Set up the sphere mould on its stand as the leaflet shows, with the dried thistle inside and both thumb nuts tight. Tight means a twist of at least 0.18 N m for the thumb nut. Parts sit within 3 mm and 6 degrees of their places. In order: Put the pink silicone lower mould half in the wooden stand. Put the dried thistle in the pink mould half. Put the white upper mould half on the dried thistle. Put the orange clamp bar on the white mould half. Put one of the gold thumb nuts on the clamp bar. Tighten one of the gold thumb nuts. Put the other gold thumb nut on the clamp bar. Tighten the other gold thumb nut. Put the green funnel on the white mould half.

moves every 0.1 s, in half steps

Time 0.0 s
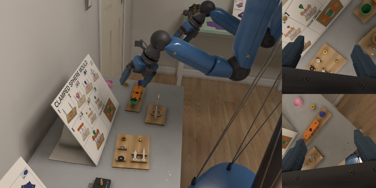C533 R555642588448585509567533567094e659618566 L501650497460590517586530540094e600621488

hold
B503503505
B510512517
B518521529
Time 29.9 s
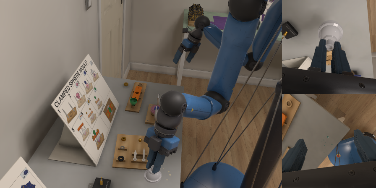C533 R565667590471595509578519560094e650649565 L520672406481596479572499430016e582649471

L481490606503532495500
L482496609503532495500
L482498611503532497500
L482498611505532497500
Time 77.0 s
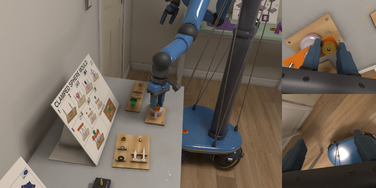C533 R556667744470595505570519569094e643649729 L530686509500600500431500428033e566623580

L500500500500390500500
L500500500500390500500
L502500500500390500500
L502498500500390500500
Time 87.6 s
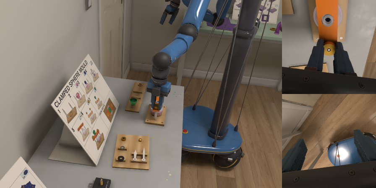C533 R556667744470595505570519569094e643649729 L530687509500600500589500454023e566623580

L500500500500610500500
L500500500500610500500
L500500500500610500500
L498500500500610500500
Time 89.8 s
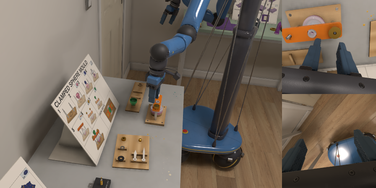C533 R556667744470595505570519569094e643649729 L524679515497600499458498409036e565627585

L425500582500482510500
L422508583500480510500
L423508581500480510500
L425506582501482513500
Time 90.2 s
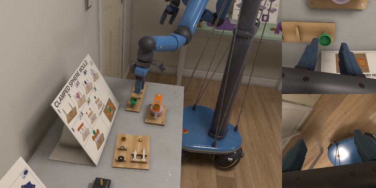C533 R556667744470595505570519569094e643649729 L507679533490599497472494404042e562633597

L425506582501482513500
L425506582502480511500
L425504582502480511500
L425504582501482513500
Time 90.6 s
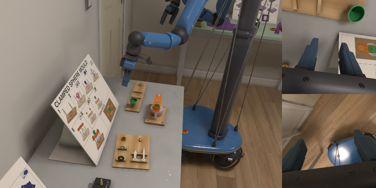C533 R556667744470595505570519569094e643649729 L490681551482598495487493401042e560637606

L423506581501482513500
L423506579503482513500
L425504582503482513500
L425504582503482513500
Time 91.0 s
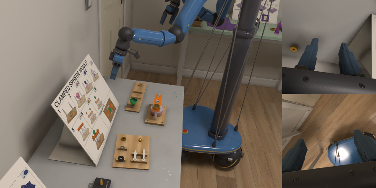C533 R556667744470595505570519569094e643649729 L473682569473596494502494400042e556638614

L425504580503482513500
L425506580504482511500
L426512578506482511500
L430532569504486511500
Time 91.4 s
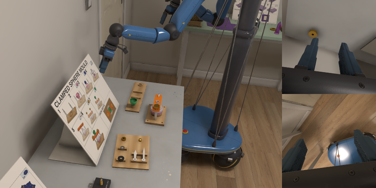C533 R556667744470595505570519569094e643649729 L456684587466594492516498401042e550636620

L441552553504488509500
L461556528503492507500
L479548510
L492526500
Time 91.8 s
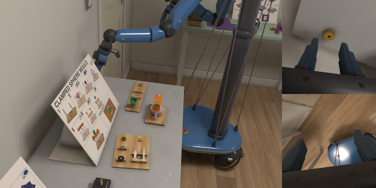C533 R556667744470595505570519569094e643649729 L447694594463593491522500403042e545634622

hold
hold
hold
L496516499500500500496
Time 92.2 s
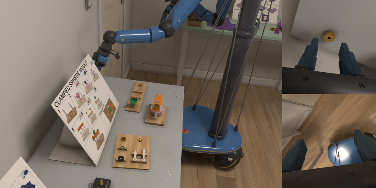C533 R556667744470595505570519569094e643649729 L447696594463592492522500402042e545633622

L490532498
L486534497500500500496
L486526497
L490524498
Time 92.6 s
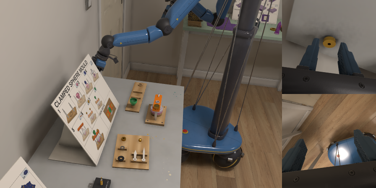C533 R556667744470595505570519569094e643649729 L444703593463592492522500403038e541630621

L492520498500500502497
L496512499
hold
hold
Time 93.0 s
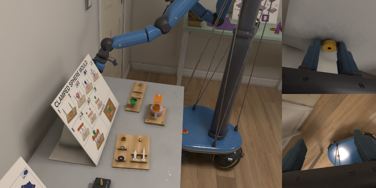C533 R556667744470595505570519569094e643649729 L443706593462592491522500403035e539628621

L500500498500500500496
hold
L500498500500500500496
hold
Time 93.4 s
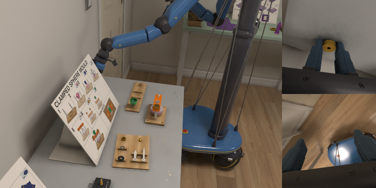C533 R556667744470595505570519569094e643649729 L443706593462592491522500403027e539628620

L502500500500500500496
hold
L500500500500500498496
hold
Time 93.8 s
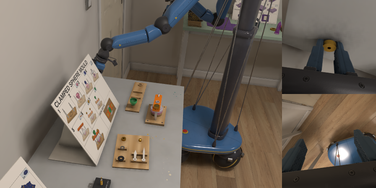C533 R556667744470595505570519569094e643649729 L443706593462592491522500403024e538628620

L500500500500500500496
L500500500500500500505
hold
hold
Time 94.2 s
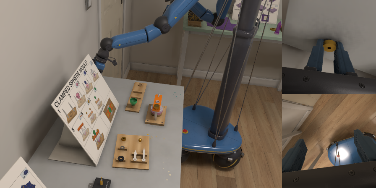C533 R556667744470595505570519569094e643649729 L443706593463592492522500403024e538628620

L502478500
L502452500
L505424497
L510406492500496500500
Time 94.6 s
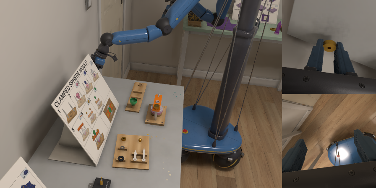C533 R556667744470595505570519569094e643649729 L443696593462592491522500403024e541631621

L531410478502488498500
L553424462503480497500
L575452449503472495500
L587476439503466495500
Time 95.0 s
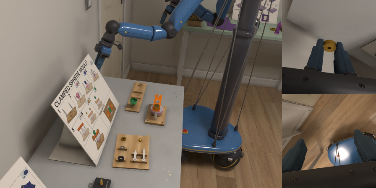C533 R556667744470595505570519569094e643649729 L454680586466593488536501407024e549635621

L592492436503464495500
L592498436501464494500
L594500437501464496500
L594500437501464496500
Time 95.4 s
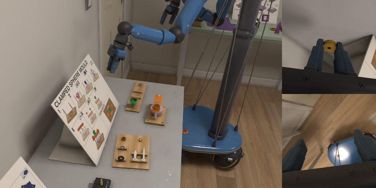C533 R556667744470595505570519569094e643649729 L474679572472594482559502419024e560641619

L594498437499464496500
L592498434498464498500
L592500436498464500500
L594500437498464498500
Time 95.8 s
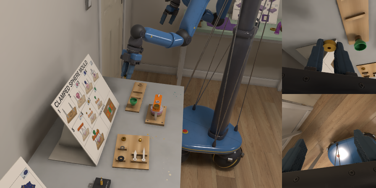C533 R556667744470595505570519569094e643649729 L495679559479595475578501438024e569644619

L591498438496464499500
L591498438496464499500
L592498436496464501500
L591498438496466501500
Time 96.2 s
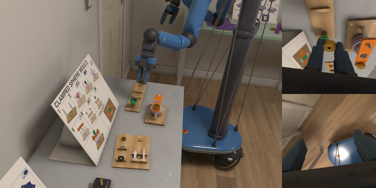C533 R556667744470595505570519569094e643649729 L515678545487594468592500461024e576646618

L589498440496466501500
L582500444494468501500
L558510461496478501500
L533518479498488502500
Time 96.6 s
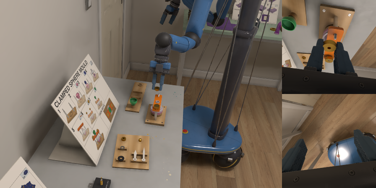C533 R556667744470595505570519569094e643649729 L532679534493593463598500482024e580646618

L514514491
L502504498498498500500
L500500500
hold
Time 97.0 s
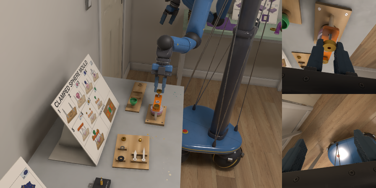C533 R556667744470595505570519569094e643649729 L533681532494592462599500485024e581647618

L500500500
L500506502
L500512502
L500512500
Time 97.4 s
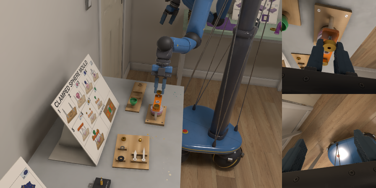C533 R556667744470595505570519569094e643649729 L533683532494592462599500485024e581647618

L500512500
L502512500
L502510500
L500506500
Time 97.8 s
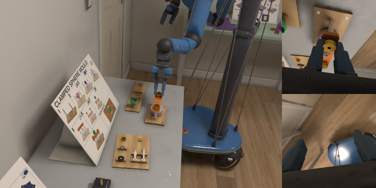C533 R556667744470595505570519569094e643649729 L533685532494592462599500485024e582647619

hold
L500504500500500500500
hold
L500504500500500500510
L500504500500500500509
hold
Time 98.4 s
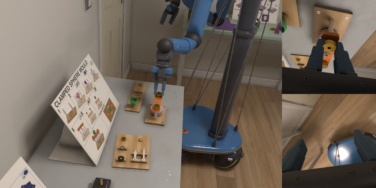C533 R556667744470595505570519569094e643649729 L533685532494592461599500485028e582647619

hold
L500500500502500498500
L502500502515500497500
L502500502528500496500
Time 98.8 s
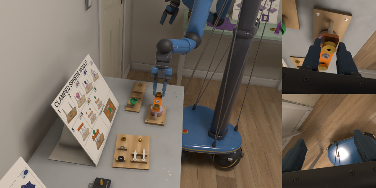C533 R556667744470595505570519569094e643649729 L533686533495594466599500485033e581646617

L500500502534500495500
L500502502536500496500
L501500504536500496500
L501498504532494495500
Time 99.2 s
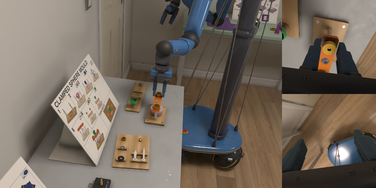C533 R556667744470595505570519569094e643649729 L534686533498600491599500485033e575642606

L502498502519454498500
L502498500506412501500
L500498500502394500500
L500498502500390500500
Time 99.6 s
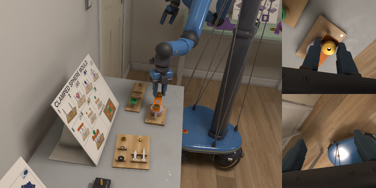C533 R556667744470595505570519569094e643649729 L534686534500600500592500539033e574640602

L500500500500390500500
L500502500500390500500
L500500500500390500500
L500500500500390500500
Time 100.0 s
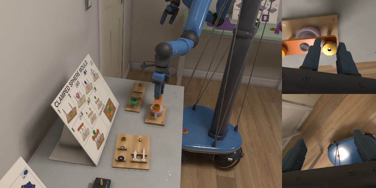C533 R556667744470595505570519569094e643649729 L534686534500600500533500594033e574640602

L500500500500390500500
L500498500500392500494
L502498500500404500500
L502500500500424500494
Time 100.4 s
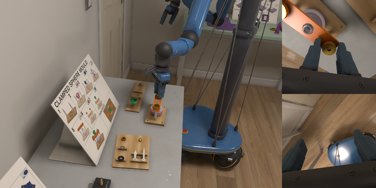C533 R556667744470595505570519569094e643649729 L534686534500600500456500590033e574640602

L500500500500456500500
L500500500498486500494
hold
L500500500500500500494
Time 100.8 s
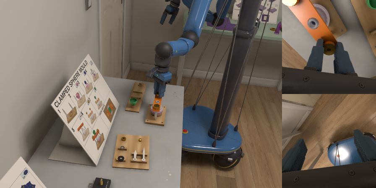C533 R556667744470595505570519569094e643649729 L534686534500600500439500580024e574640602

hold
L500500500500500500494
hold
hold
L500500498500546500500
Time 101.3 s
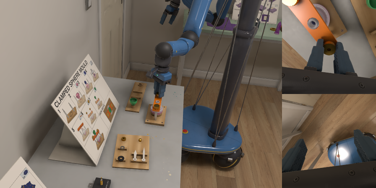C533 R556667744470595505570519569094e643649729 L534686534500600500443500582024e574640602

L500500498500594500500
L500500500500610500500
L500500500500610500500
L500500500500610500500
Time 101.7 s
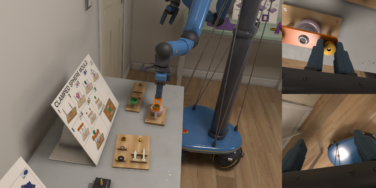C533 R556667744470595505570519569094e643649729 L534686534500600500521500598024e574640602

L500500500500610500500
L500500498500610500500
L500500498500610500500
L500500498500610500500
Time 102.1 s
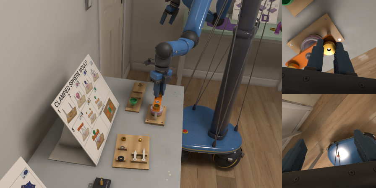C533 R556667744470595505570519569094e643649729 L534686534500600500587500550024e574640602

L500500500500610500500
L500500500500610500500
L500500500500610500500
L500500498500610500500
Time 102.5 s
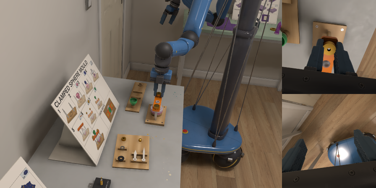C533 R556667744470595505570519569094e643649729 L534686534500600500598500480024e574640602

L500500498500612500500
L500500498500610500500
L500500500500610500500
L500500500500610500500
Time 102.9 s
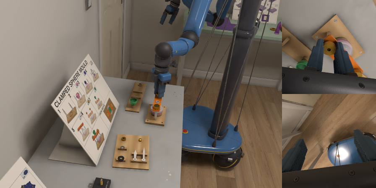C533 R556667744470595505570519569094e643649729 L534686534500600500550500413024e574640602

L500500500500610500500
L500500498500610500500
L500500498500610500500
L500500498500610500500
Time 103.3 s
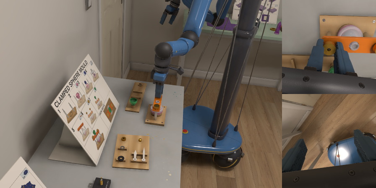C533 R556667744470595505570519569094e643649729 L534686534500600500460500408024e574640602

L500500500500610500500
L500500500500610500500
L500500500500610500500
L500500500500612500500
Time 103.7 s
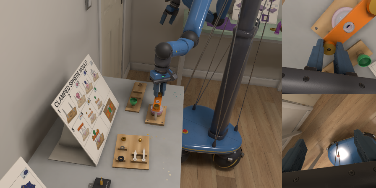C533 R556667744470595505570519569094e643649729 L534686534500600500405500468024e574640602

L500500498500608500500
L500500498500592500500
L500500498500572500510
L500500500500540500509
